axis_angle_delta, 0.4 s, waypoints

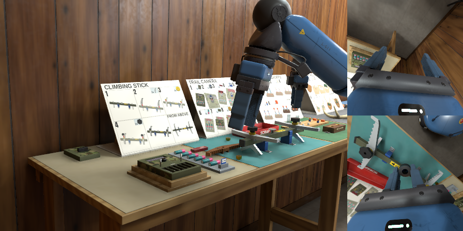R 414 -391 1017, 3 -2 -100, -42 91 -3, 31. L 411 446 1082, 17 12 -98, -2 99 12, 94. Base. Camera 217 1174 1226, 43 -88 -18, -90 -44 2

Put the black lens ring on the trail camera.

right position: 0.3 6.6 4.7; rotation: -0.19 -0.26 0.95 29.5; gripper: 0.0
left position: 0.0 0.0 0.0; rotation: -0.06 0.94 0.33 0.1
base: 0.0 0.0 0.0
